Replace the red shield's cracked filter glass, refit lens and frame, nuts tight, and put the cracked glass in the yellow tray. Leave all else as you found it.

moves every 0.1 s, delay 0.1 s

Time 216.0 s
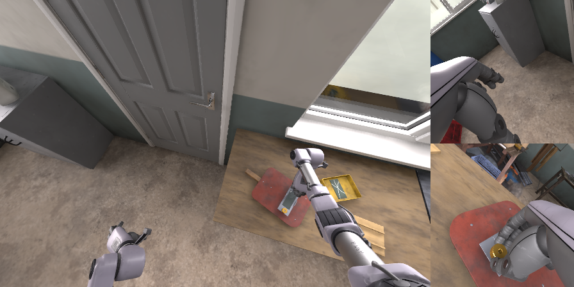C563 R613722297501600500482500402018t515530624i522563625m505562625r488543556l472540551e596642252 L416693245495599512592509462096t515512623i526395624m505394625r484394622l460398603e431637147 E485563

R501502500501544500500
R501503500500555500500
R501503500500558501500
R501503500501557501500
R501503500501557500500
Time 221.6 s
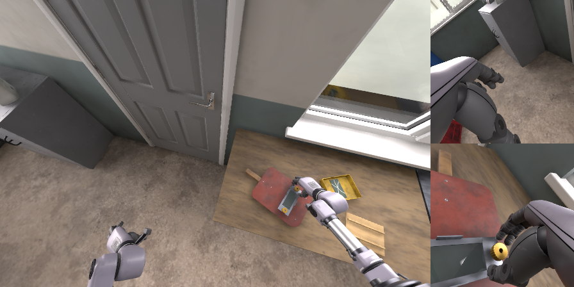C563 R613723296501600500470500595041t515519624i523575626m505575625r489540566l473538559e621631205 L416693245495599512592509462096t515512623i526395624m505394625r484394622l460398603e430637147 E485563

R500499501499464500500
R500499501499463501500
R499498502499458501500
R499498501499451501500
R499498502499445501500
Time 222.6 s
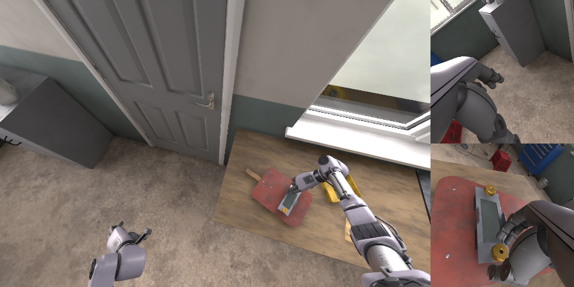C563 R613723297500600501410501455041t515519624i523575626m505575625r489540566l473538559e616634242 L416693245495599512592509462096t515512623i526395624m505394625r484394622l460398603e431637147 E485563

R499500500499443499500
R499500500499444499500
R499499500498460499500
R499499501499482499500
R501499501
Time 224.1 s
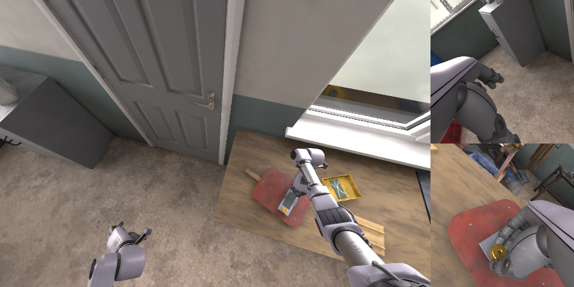C563 R613723297500600500480500402021t514528625i522564626m505563626r489540566l473538559e596641252 L416693245495599512592509462096t515512623i526395624m505394625r484394622l460398603e431637147 E485563

Rt502513496i499490497m500494497r500500498l500500498
R500501501500515500500t502520494i499489497m500493497r500500497
R500501501500538499500t502517496i499491498m500495498l500500497
R501502500501552500500t502517495i499490497r500500497
R500503499501556500500t503518495i499488496m500493497r500500497l500500498
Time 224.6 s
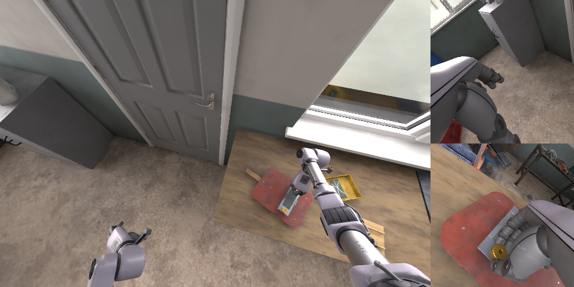C563 R613723297501600499448500415018t514529624i522563626m505562625r489540563l473538557e599640253 L416693245495599512592509462096t515512623i526395624m505394625r484394622l460398603e430637147 E485563

R500503499501558500500t503519494i499487496m500492497l500500498
R500503500501558501500t504520493m500491496r500500497l500500498
R501502500501557501500i499487496l500500498
R501502499501558501500m500492497r500501497l500501498
R500502499501557500500i499486495l500501498
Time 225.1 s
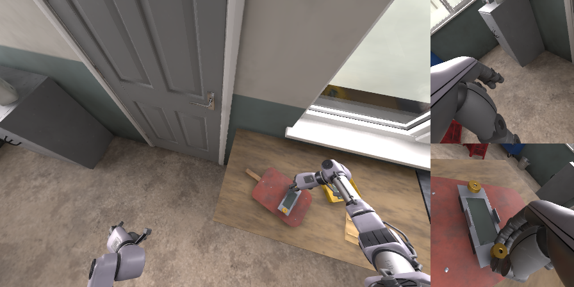C563 R613724297501600499400501501017t515530624i522563626m505561624r489540559l473538554e619632238 L416693245495599512592509462096t515512623i526395624m505394625r484394622l460398603e430637147 E485563

R500502499501556500500
R501503499502551500500r500501499l500501498
R501502498502543500500
R501502498501538500500
R500502499501535499500r500501499l500501499
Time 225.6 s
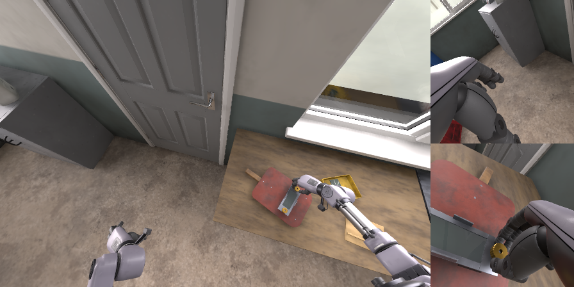C563 R613724297500600499439501579017t515529624i522562626m505561624r488542557l472539551e629626217 L416693245495599512592509462096t515512623i526395624m505394625r484394622l460398603e430637147 E485563

R500502499501534499500
R499502498501535499500
R499502499501536499500
R499502499501537499500
R499502499501540499500
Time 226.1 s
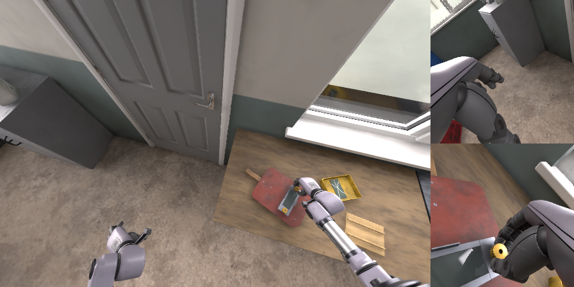C563 R613724297500600499499501600018t514529624i522562625m505561625r488543556l472540550e618634204 L416693245495599512592509462096t515512623i526395624m505394625r484394622l460398603e431637147 E485563

R499503499501543499500
R499503499500550499500
R499502499500555499500
R499502499500557499500
R499502499500558499500
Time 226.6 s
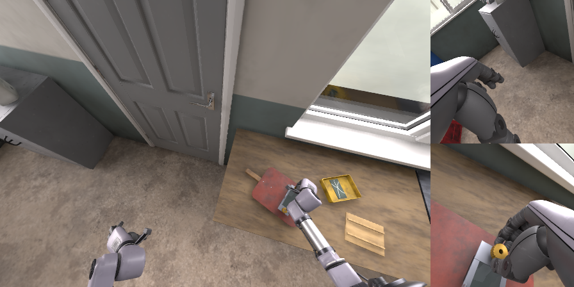C563 R613724297500600500576500565018t514529624i522562625m505561625r488543556l472540550e602644203 L416693245495599512592509462096t515512623i526395624m505394625r484394622l460398603e431637147 E485563

R499502499499557499500
R499502499499557499500
R499501499499558499500
R499501499499558500500
R499500500499558500500
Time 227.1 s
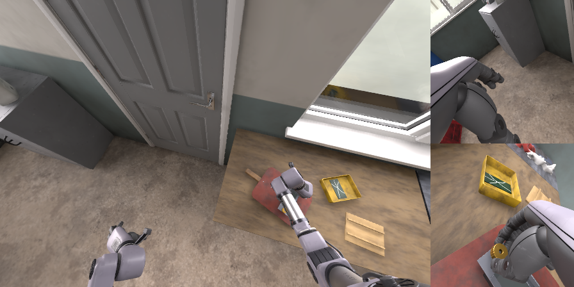C563 R613724297500600501595500468018t514529624i522562625m505561625r488543556l472540550e587651224 L416693245495599512592509462096t515512623i526395624m505394625r484394622l460398603e431637147 E485563

R499499500499550500500
R498499500499529500500
hold
hold
R500500499499500500500
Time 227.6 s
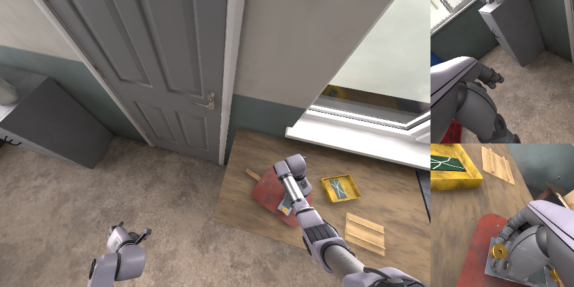C563 R613723297500600500563500422018t514529624i522562625m505561625r488543556l472540550e587649240 L416693245495599512592509462096t515512623i526395624m505394625r484394622l460398603e431637147 E485563

R500500500
hold
Rt502513497i499492498m500495498
Rt500502500i500499500m500499500
R500499500500501500500t500499500i500501500m500501500
R500500500500500500500
R500500500t500500499i500501500m500501500
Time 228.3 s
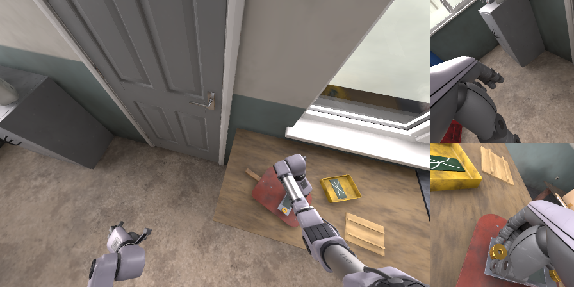C563 R613723297501600499562499422021t514527624i522564626m505562625r488543556l472540550e587649241 L416693245495599512592509462096t515512623i526395624m505394625r484394622l460398603e431637147 E485563

R500500500500500500500t500499500m500501500
R500499500500492500500t500496500i500504500m500504500
R500500500500471500500t501492500i501509499m500509500r500498504l500499504
R500500499500452500500t501492500i501510499m500512500r500499505l501498505
R500501498500444500500t501495500m500509500r500500506l501498506
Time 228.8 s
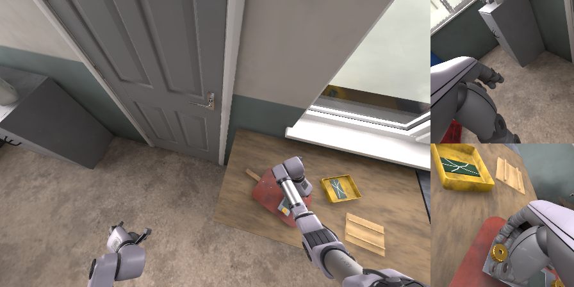C563 R613723297500600499581499442033t514521624i523570625m505569625r488541558l472539552e586650236 L416693245495599512592509462096t515512623i526395624m505394625r484394622l460398603e431637147 E485563

R500500499500443500500m500504500r500499506l500499505
R500500500500443500500r500499505
R500499500501443500500l500500503
R501499500501443500500t500501500
R501500500501442501500r500500501
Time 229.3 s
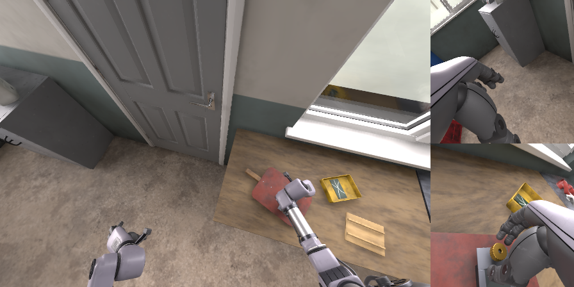C563 R613723297501600499592500540042t515518624i523575625m505575625r489540565l473538559e592649212 L416693245495599512592509462096t515512623i526395624m505394625r484394622l460398603e430637147 E485563

R500500500501443501500
R500499500501445501500
R500499500501451501500
R500499500501456501500
R500499500500459501500
